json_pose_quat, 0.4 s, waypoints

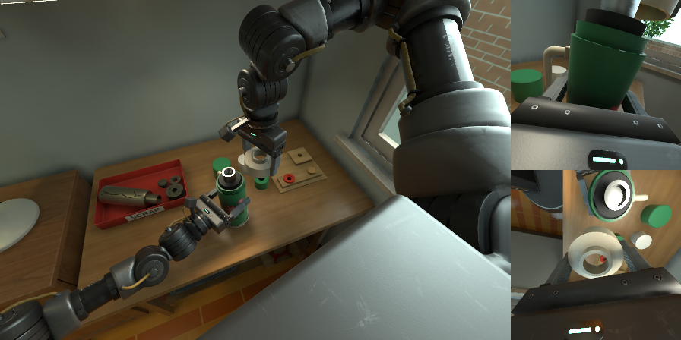R 420 -250 261, 0 0 -100, 97 24 0, 83. L 451 -183 130, 26 -97 1, -97 -26 0, 82. Base. Camera 115 -41 660, 55 -35 -76, -54 -84 0
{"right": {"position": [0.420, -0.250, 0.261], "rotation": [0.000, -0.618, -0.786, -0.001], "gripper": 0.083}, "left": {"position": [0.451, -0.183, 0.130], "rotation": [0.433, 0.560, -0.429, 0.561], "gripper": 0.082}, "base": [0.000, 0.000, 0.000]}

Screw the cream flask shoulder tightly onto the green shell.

{"right": {"position": [0.443, -0.182, 0.274], "rotation": [-0.001, -0.358, -0.934, -0.003], "gripper": 0.073}, "left": {"position": [0.451, -0.183, 0.126], "rotation": [0.431, 0.560, -0.432, 0.561], "gripper": 0.072}}
